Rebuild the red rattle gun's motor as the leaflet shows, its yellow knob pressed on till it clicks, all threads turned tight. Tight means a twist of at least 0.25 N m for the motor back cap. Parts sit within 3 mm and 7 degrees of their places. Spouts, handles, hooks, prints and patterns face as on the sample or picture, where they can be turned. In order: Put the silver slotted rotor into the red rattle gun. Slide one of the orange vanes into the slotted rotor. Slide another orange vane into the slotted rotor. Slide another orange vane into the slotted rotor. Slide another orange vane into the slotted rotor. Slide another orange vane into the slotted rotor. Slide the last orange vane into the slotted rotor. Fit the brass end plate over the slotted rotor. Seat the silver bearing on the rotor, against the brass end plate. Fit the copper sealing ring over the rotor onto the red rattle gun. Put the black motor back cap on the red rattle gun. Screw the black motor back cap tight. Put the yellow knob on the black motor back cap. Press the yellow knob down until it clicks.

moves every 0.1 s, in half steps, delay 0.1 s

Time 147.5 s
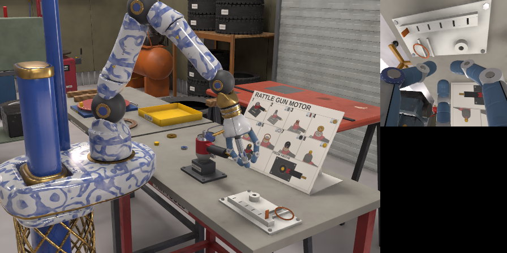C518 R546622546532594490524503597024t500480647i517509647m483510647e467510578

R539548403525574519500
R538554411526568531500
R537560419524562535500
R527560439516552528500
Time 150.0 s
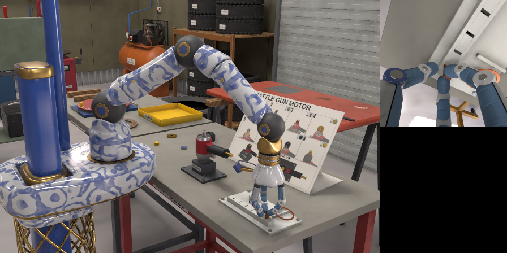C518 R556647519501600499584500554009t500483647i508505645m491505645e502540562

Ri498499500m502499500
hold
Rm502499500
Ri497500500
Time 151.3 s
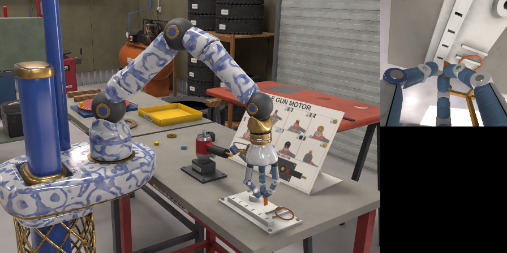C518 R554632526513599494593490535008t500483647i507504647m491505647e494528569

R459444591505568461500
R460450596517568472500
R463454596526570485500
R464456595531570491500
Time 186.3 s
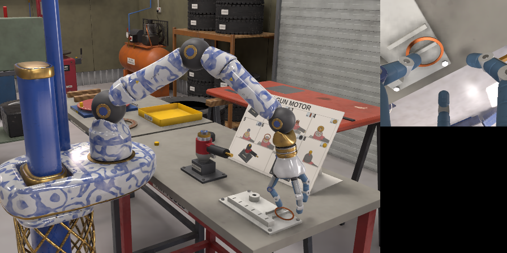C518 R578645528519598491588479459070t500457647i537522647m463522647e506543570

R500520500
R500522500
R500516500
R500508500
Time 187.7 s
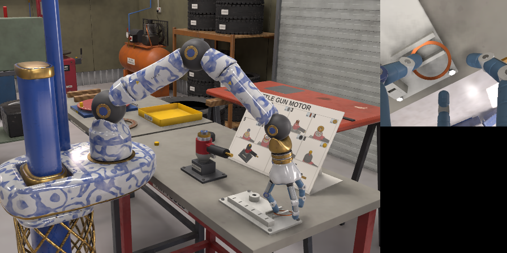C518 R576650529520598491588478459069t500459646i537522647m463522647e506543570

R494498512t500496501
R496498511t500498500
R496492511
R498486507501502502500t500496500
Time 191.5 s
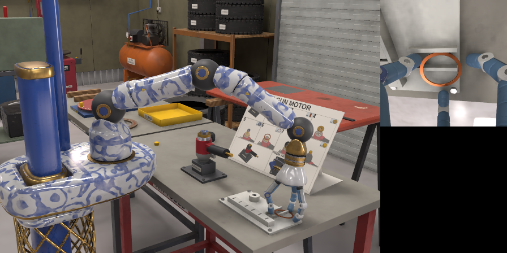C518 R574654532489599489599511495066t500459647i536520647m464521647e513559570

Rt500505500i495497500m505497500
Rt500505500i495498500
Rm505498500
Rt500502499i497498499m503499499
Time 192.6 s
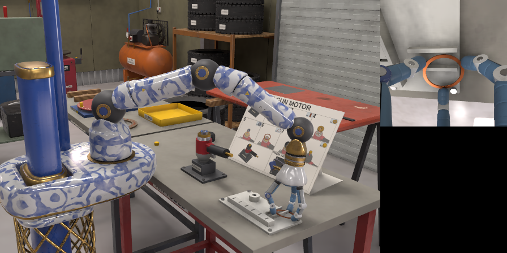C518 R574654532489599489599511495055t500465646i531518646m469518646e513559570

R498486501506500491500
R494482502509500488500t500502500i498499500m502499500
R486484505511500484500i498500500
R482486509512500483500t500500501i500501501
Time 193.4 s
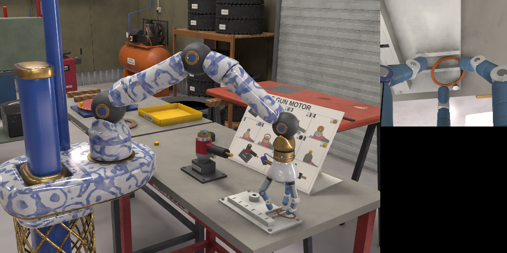C518 R571650533503600499600497495049t500467647i528516646m472516646e507546567

hold
Ri499499500m501499500
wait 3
Ri499500500m501500500
hold
hold
Ri499499500m501499500
hold
hold
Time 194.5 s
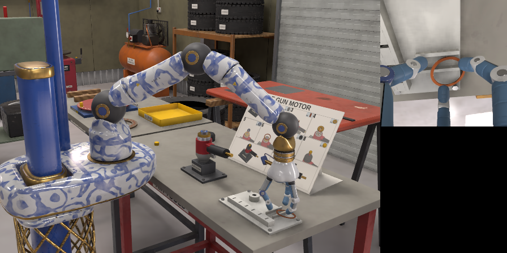C518 R571650533503600499600497495048t500467647i527516646m473515646e507546567

R498496494495516504500i495497501m505497501
R497494490490532507500
R496494485489542508500
R497498482487546510500i495497500m506497500
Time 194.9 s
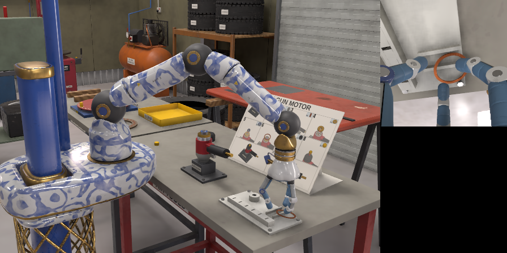C518 R570649532499600495598500481042t500467647i523513647m477513647e508547569

R497498482484546509500i494497500m506497500
R498500484483542508500i494497499m506496499
R498502487486534505500i495497499
R497504492491524502500
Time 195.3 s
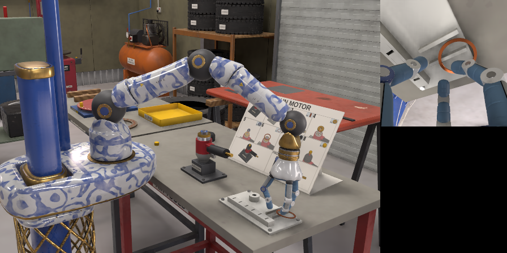C518 R569649528491599486587501451032t500467647i517510647m483509647e511552573

R499502496496514501500
Rm501500500
hold
hold
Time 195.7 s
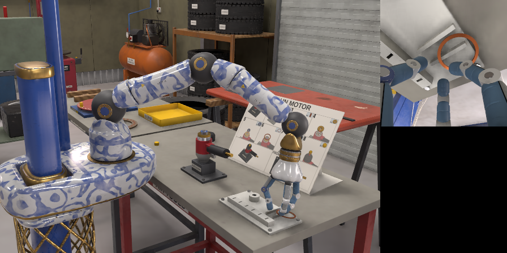C518 R569649527489598484582500443029t500467647i515508646m485508646e512554575

R500506500497498500500
R500514500
R500516500498500501500
R500512500498500501500
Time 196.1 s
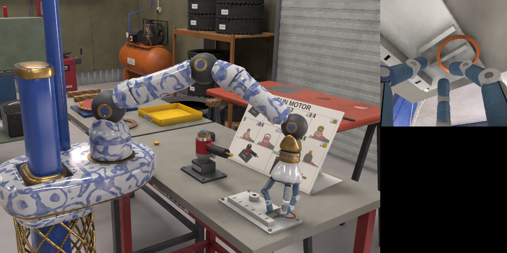C518 R569651527489598483583500444029t500467647i515508646m485509646e513555575

R500508500
R500506500
hold
hold
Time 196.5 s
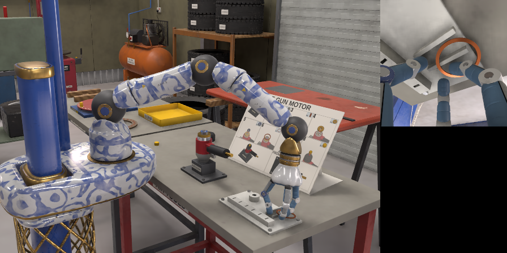C518 R569653527488598482583500444029t500467647i515508646m485509646e513556575

hold
Ri494497499m506496499
hold
Ri494497499m507496499
Ri493496498m507496497
Ri493496498m507496497
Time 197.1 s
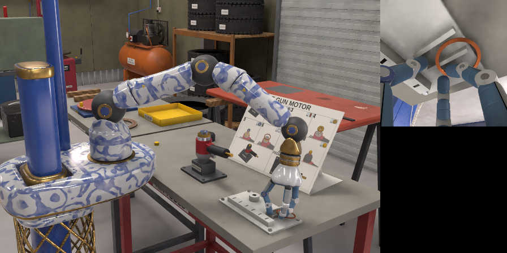C518 R569653527488598482583500444021t500467647i510506645m491505646e513556575

Ri493496497m508496496
Ri494497497
Ri491496495m508497496
Ri490497495m509498496
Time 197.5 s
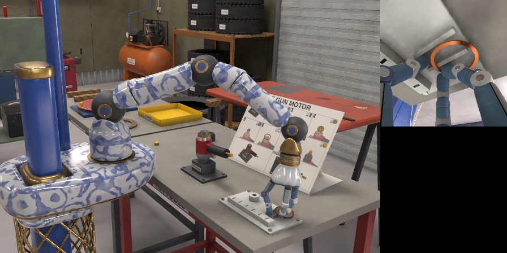C518 R569653527488598482583500444014t500467647i506502644m495502644e513556575

Ri489499494m510499495
Ri494500497m508500496
Ri496500498m505500498
Ri496500498m504500498
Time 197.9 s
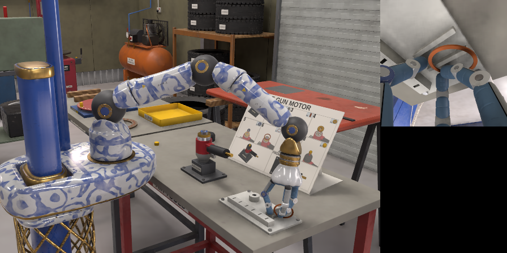C518 R569653527488598482583500444014t500467647i506501644m494501644e513556575

Ri496500498
hold
Rt500510499i507507501m492507501
R500494500t500504499i518513502m481513502
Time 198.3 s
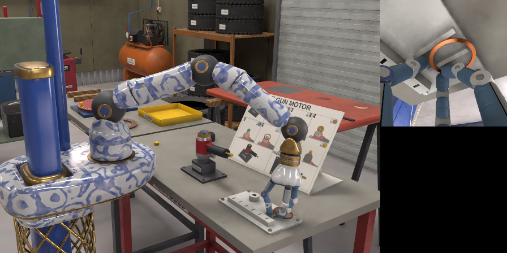C518 R569653527488598482583500444015t500467647i507501644m494501644e513556575

R500486500t500497499i522515502m477515502
R501476502500498497500t500487500i522513501m477513501
R504472502502496493500t500487500i517510500m483510500
R510474503504494489500t500491500m490506500
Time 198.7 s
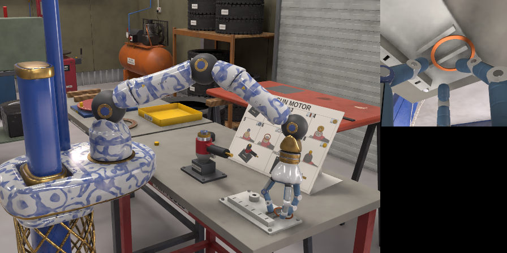C518 R569650527489598482583499444048t500466646i527515646m473516646e513554575

R512478503505490484500
R516484505507486480500i502501500
R516490505507484477500
R516496505506486478500
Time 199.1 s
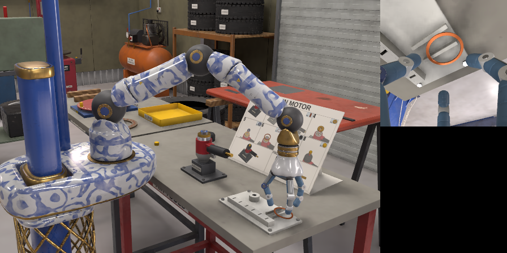C518 R572646528501599486586492450069t500457646i537521646m464521646e509547574

R514500505504486479500
R511502504502490483500
R507502502502494489500
R504502502
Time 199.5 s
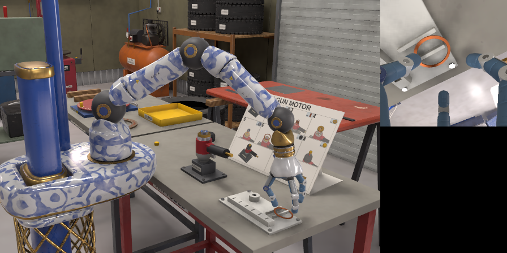C518 R576646529516598489589481458069t500457646i537521646m463521646e505542571

R503500500502498499500
hold
hold
R499508498
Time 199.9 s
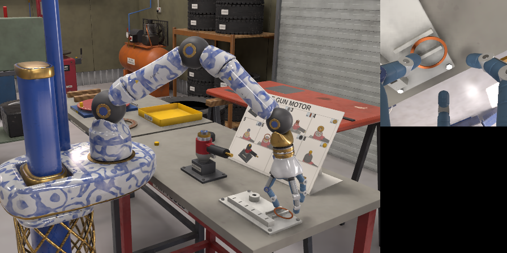C518 R576646529519598491589479459069t500457646i537521646m463521646e505542570

R499514496
R499516496
R500512500
R497508502
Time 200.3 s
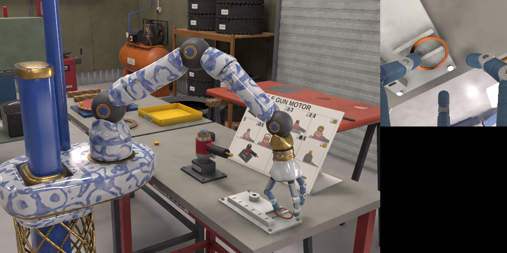C518 R576648528519598491589479459069t500457646i537521646m463521646e505543569

R493504500
R492502499
R489502498
hold
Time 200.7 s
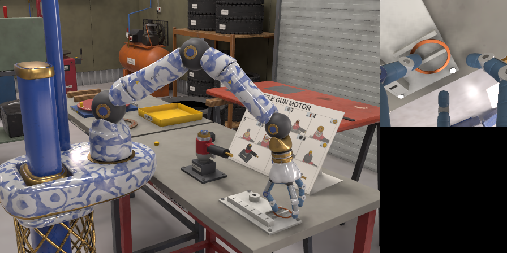C518 R575649529519598491589479459068t500459646i537521646m463521646e505543569

R494500499500500500500t500496501
hold
Rt500494501
Rt500493501
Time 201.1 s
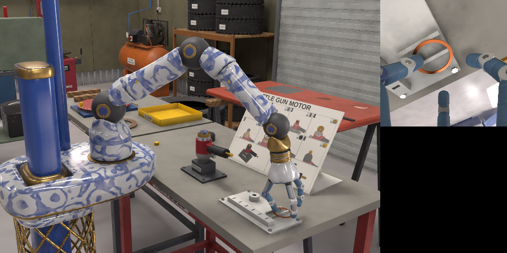C518 R574649529519598491589479459067t500461646i537521646m463521646e505542569

R502502499
R505502496t500492501
R506502495t500495501
Rt500501500
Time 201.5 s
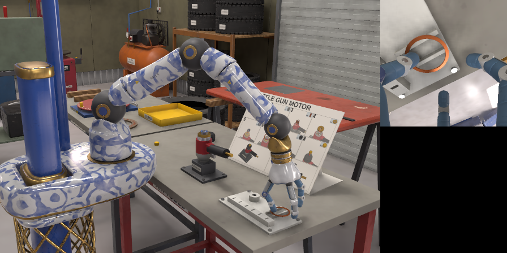C518 R575650528519598491589479459071t500454647i537521646m463521646e505543569

Rt500503500
hold
R498500501
R495500506
R492500513
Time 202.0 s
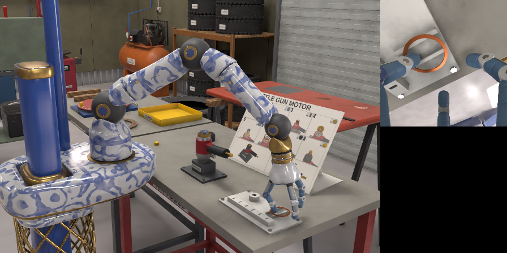C518 R575650528519598491589479459070t500456647i537521646m463521646e505543569

R495498516
R498498517
R498500517
R497500515t500499500
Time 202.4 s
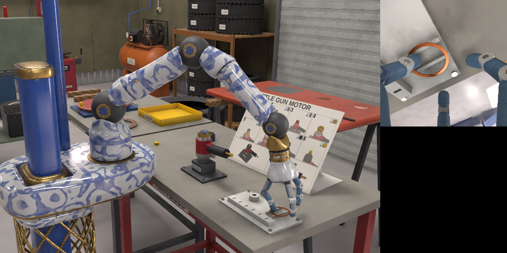C518 R574650531519598491589479459069t500458647i537521646m463521646e505542571

R499492508
R501484504t500499500
R497482502502500503500
R490488503504500509500
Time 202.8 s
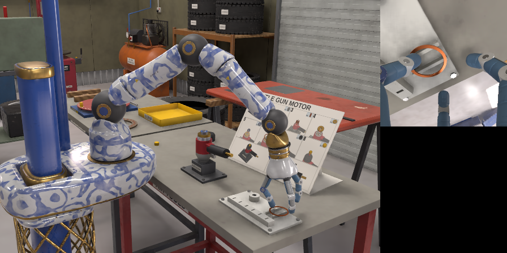C518 R574647533519598491589479459069t500457647i537521646m463521646e504540572

R484494499508500517500
R481500502510500520500
R481508502510500520500
R483514501509500518500
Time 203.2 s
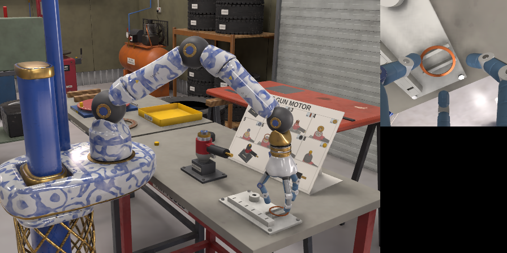C518 R570647534507600497591492458069t500457647i537521646m463521646e505542571

R490512500504500512500
R496504501
hold
hold
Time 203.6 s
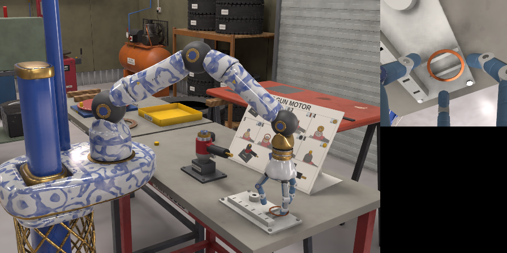C518 R568649534500600499591499458069t500457647i537521646m463521646e507545570

R502510499499504498500
R504520499499506498500
R503522500499504498500
R503518500499502498500
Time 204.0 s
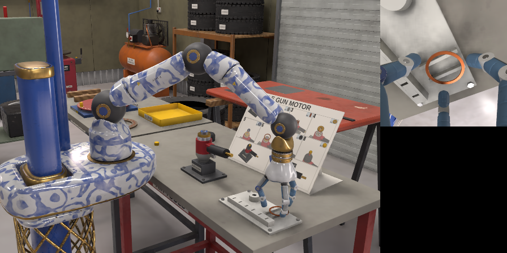C518 R569651534501600499590499456069t500457647i537521646m463521646e507546570

R500512500
R500508500
hold
hold
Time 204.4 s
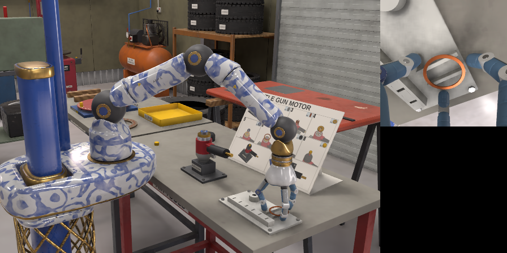C518 R569654534501600498590498455069t500457647i537521646m463521646e508548570

R500500500
hold
Rt500503500i498499500m502499500
Rt500505500i496498500m504497500
Rt500505500
Rt500505500i496498500m504498500
Rt500505500i496498500m504498500
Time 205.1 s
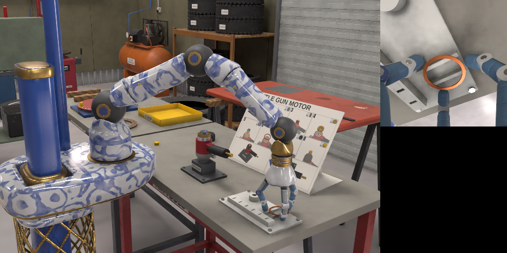C518 R569654534501600498590498455062t500461647i534520646m466519646e508548570

Rt500504500i496498500m504498500
Rt500501500i499499500m501499500
Rt500502499i498499499m502499499
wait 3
R498478501500502500500
R496454505499502496500
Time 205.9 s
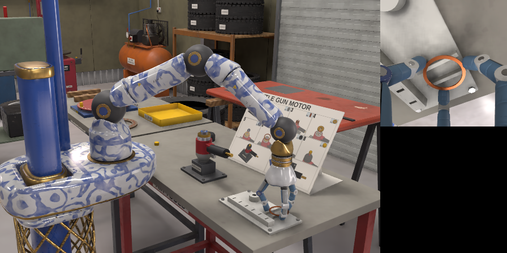C518 R569654534501600498590498455056t500465646i531519646m469518646e508548570

R488436517495504486500
R479430529493508478500
R472434539493510470500
R468442544493510468500
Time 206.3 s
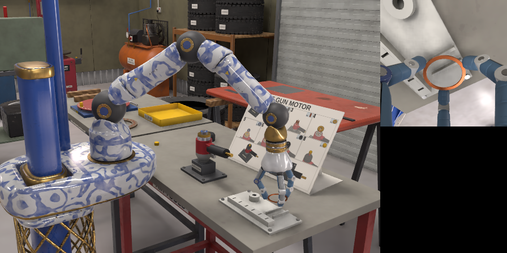C518 R567642537511599495587488453056t500465646i531519646m469518646e501536574

R462446552494510469500
R456444561498510474500
R450444570503512485500
R449444574508512494500
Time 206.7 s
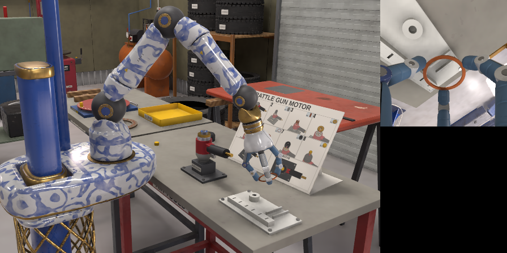C518 R560630547532594490578467447056t500465646i531519646m469518646e484519581

R448448577512512499500
R447452578512514503500
R445456580512514503500
R445458582512514503500
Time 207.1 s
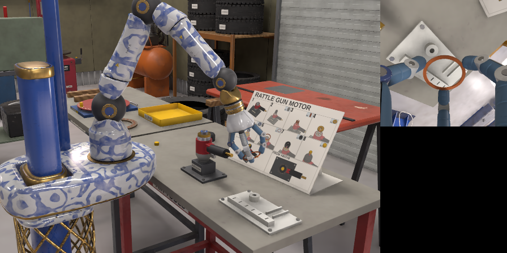C518 R549619564535593493572469438056t500465646i531519646m469518646e467510588

R443460584512514503500
R443464584514514505500
R443468584514512505500
R443472584513512508500
